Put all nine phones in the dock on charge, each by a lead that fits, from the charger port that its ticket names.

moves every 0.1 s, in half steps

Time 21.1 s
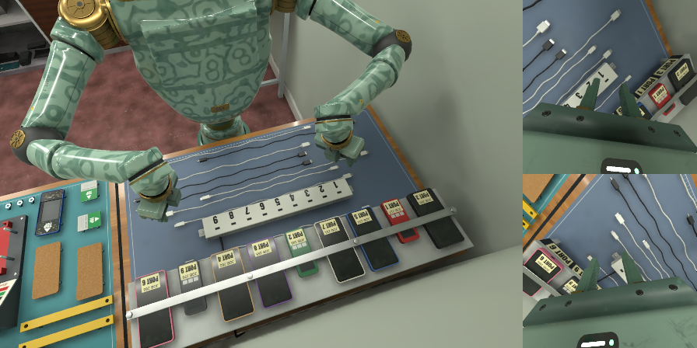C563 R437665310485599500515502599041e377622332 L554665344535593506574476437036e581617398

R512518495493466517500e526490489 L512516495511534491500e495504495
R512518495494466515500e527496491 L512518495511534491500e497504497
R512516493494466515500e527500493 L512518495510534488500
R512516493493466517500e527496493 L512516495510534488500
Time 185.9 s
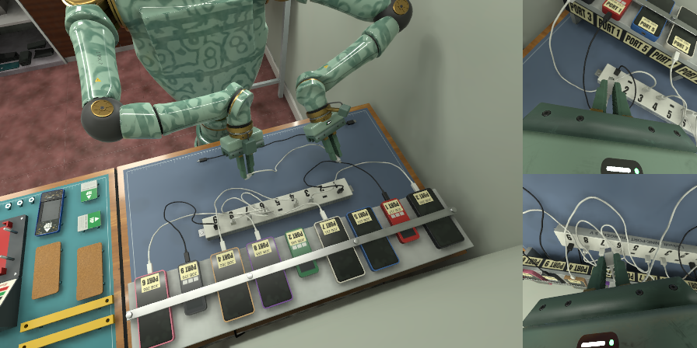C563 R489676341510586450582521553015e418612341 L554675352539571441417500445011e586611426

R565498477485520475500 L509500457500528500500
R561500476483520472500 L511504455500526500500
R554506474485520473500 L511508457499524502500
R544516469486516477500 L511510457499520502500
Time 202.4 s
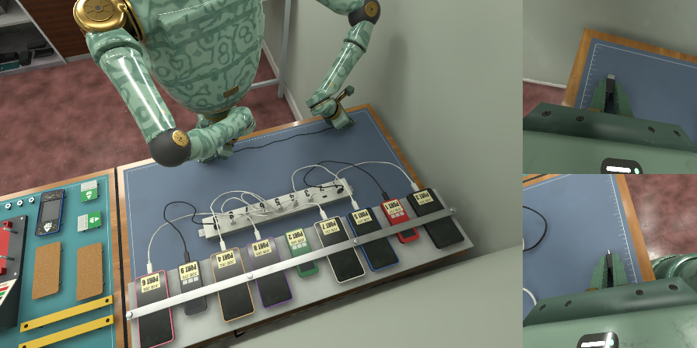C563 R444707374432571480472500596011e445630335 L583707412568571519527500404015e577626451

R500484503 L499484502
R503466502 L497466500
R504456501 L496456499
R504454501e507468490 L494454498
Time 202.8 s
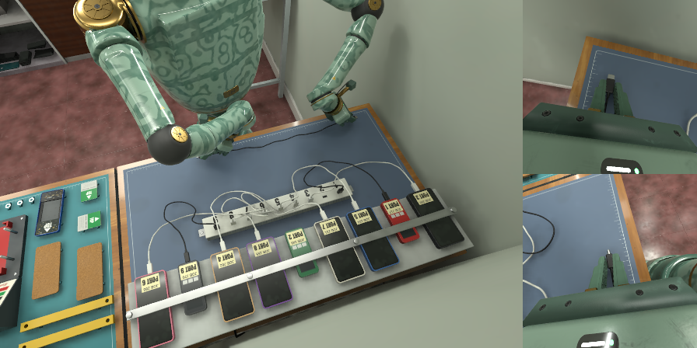C563 R445700374432571480472500596012e447625334 L582699412568571519527500404015e578623453

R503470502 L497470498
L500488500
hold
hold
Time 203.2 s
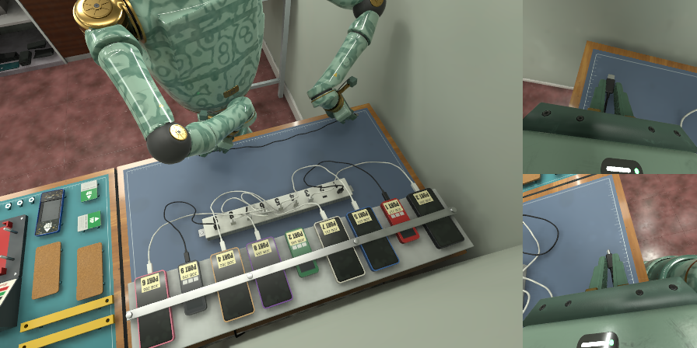C563 R445697375432571480472500596011e447623333 L582697411568571519528500404015e579621453

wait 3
R502498501
hold
hold
R500500500
hold
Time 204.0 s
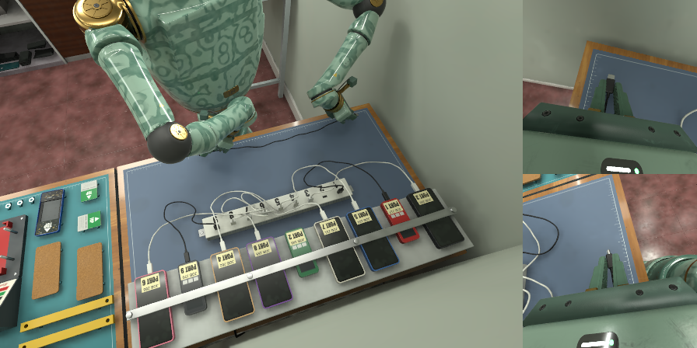C563 R446697375432571480472500596011e448622333 L582697411568571519528500404015e579621453

R508492493500496500500 L494492491496496502500
R524476481500486500500 L483476475487488508500
R535464473500478500500 L475466464479482512500
R536464472498474499500 L474466461475480514500
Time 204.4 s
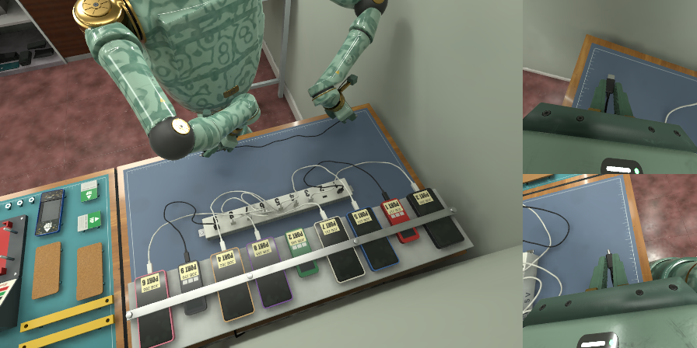C563 R450693371434571474463500593011e451618333 L579692407563576518535493407015e580618452

R535466473500474500500 L473468463474478515500
R535466473499472502500 L470468463472478514500
R535466473499470502500e516474505 L466468462472478514500
R535468473500470500500 L464470461474478515500
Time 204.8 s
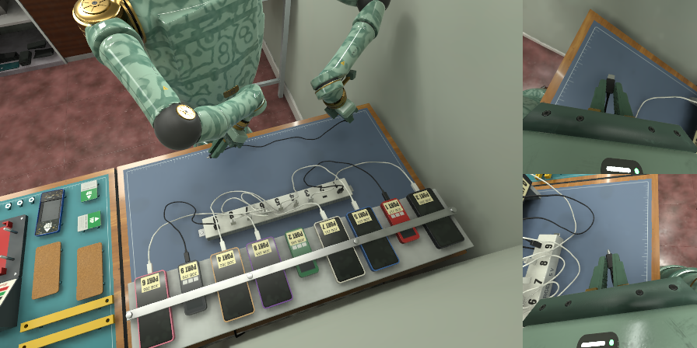C563 R458685365441571461444500583011e455611334 L572685398552585511551479417015e580615451

R536472472500472500500 L467472461474478515500
R537476470498472499500 L471476461475480514500
R540478470498472499500 L476482462475480514500
R540482470500470500500 L476488462472478514500
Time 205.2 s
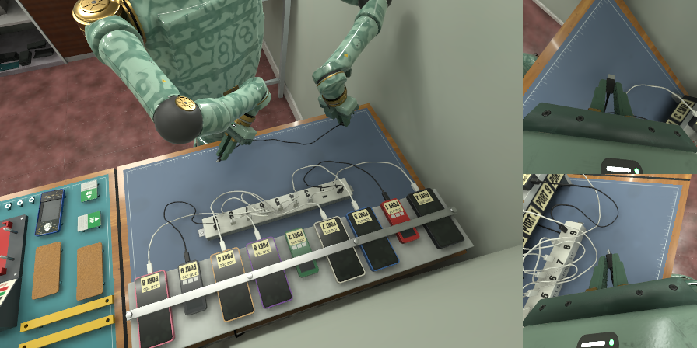C563 R467680359451571449428500569011e457606335 L566680390541591501567471431015e580613450

R539486467500470500500e495500496 L475492459472478514500
R541488465498472499500e490506493 L477496458474480515500
R541490465498472499500e492504494 L478498459474480515500
R543492465500470500500e494498495 L480498460472478514500
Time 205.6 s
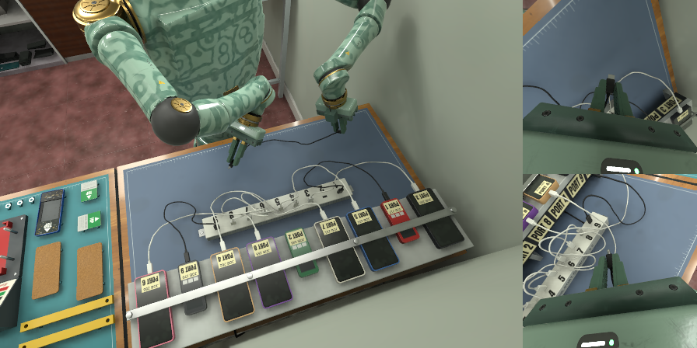C563 R476677351464571439414500552011e456606334 L561679380531594488580467450015e580615449

R543492465500470500500e490498493 L480498460472478514500
R542492467500472500500e486508492 L480498460472480514500
R542494467500472500500e486510492 L481498458472480514500
R542494467498470499500e482514491 L479496457472478514500
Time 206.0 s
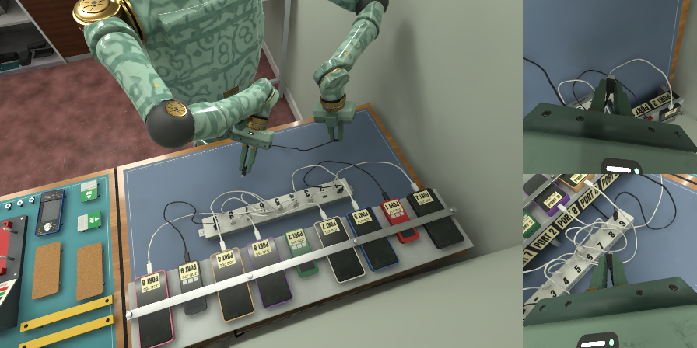C563 R486676344477571433405499532011e453607332 L557679371524593473590468471015e579618449

R544492468498470499500e478516489 L477496458474478515500
R541492468500470500500e478512489 L474496458474480515500
R541494468500472500500e478514489 L474496458472480514500
R544492468500470497500 L475496457472478514500
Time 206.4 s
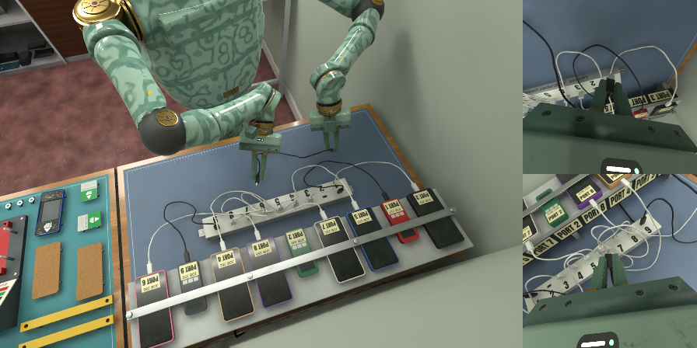C563 R495675336492571430401499510011e449610330 L552678362520589458597475492015e577623448

R541494468501470498500 L474496458472478514500
R539494467500472500500 L475494457472478514500
R538498466498472499500e472526494 L477500458472480514500
R535502463498474499500e469526495 L481504461473480513500
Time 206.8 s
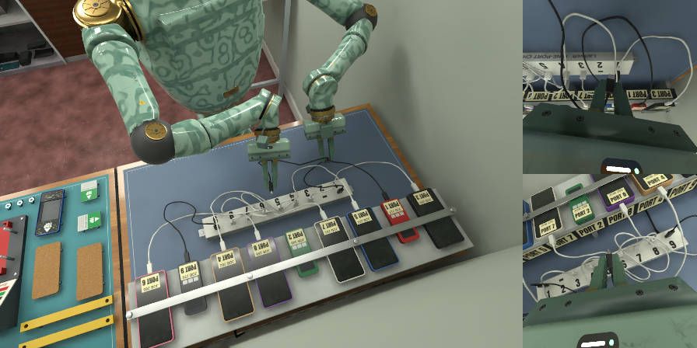C563 R505674329508571430401500488011e442615328 L546678352518580443598487513015e574629446

R531506461500476500500 L486512462476482512500
R527510460500478500500 L491520461479484512500
R522516457501484498500 L500534460484486508500
R517522453501492498500 L507548458489492504500
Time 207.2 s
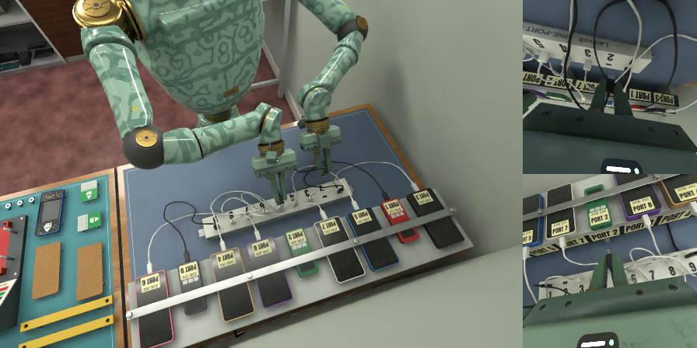C563 R511676320518571432404499473011e438617327 L545682343520573434596498527015e568636443

R511520461 L507542468493496502500
L504520488
R500502500
hold
